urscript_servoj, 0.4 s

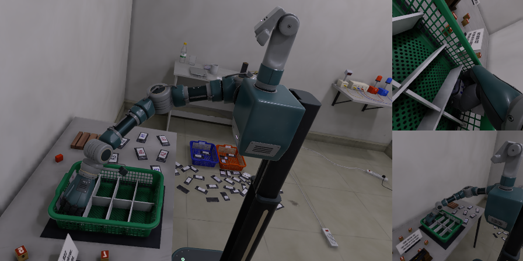R joints 72 4 -102 60 88 -33 -42, 601 168 24, 31 -6 -95, 0 100 -7, 21, tips 15 21 124, 15 71 126, 6 43 71, -10 41 65, -21 39 58. Torso joints 765. Base. Camera 371 823 784, -13 -86 -49, -98 4 21
servoj([1.2594, 0.0704, -1.7875, 1.0414, 1.5384, -0.5735, -0.7391])
rq_move(198)
set_thumb([0.015, 0.021, 0.124])
set_index([0.015, 0.071, 0.126])
set_middle([0.006, 0.043, 0.071])
set_ring([-0.010, 0.041, 0.065])
set_little([-0.021, 0.039, 0.058])
set_torso([0.765])
set_base([0.000, 0.000, 0.0000])

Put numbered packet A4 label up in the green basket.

rq_move(201)
set_middle([0.006, 0.043, 0.072])
set_ring([-0.010, 0.041, 0.064])
set_little([-0.021, 0.040, 0.058])
